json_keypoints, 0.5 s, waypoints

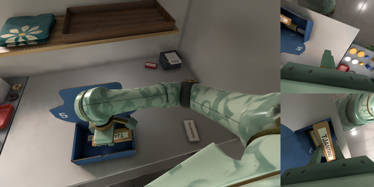R 348 -30 141, 0 -2 -100, -91 41 0, 36. L 452 284 255, 4 -15 -99, 13 98 -14, 0. Base. Camera 136 -35 622, 55 -29 -78, -47 -88 0
{"right": {"points": [348.1, -28.3, 261.4, 373.1, -41.6, 141.5, 322.0, -18.9, 141.3]}, "left": {"points": [447.4, 301.8, 373.5, 453.0, 293.6, 253.5, 450.5, 273.9, 256.4]}, "base": [0.0, 0.0, 0.000]}

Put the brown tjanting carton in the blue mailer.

{"right": {"points": [352.8, -11.4, 255.2, 377.8, -19.7, 135.3, 328.0, -3.5, 135.2]}, "left": {"points": [447.2, 301.7, 373.7, 452.8, 293.5, 253.6, 450.3, 273.6, 256.6]}}
